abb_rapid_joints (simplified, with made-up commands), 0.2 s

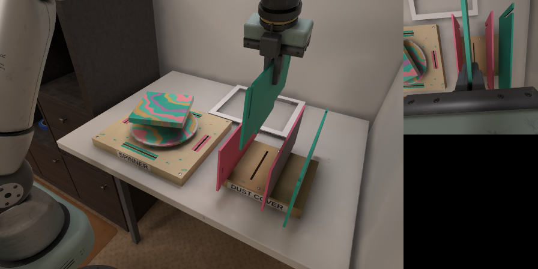R joints 9 25 -54 79 34 79 -64, 458 -368 272, 26 1 -97, 2 -100 0, 5. Torso joints 353. Base. Camera -55 -499 507, 69 40 -61, 51 -86 0
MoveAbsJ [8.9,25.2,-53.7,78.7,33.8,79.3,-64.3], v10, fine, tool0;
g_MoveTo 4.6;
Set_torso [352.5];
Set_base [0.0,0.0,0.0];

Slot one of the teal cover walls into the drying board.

MoveAbsJ [8.1,23.8,-51.5,77.9,32.5,81.5,-69.1], v150, fine, tool0;
g_MoveTo 0.0;
Set_base [-0.1,0.0,0.0];
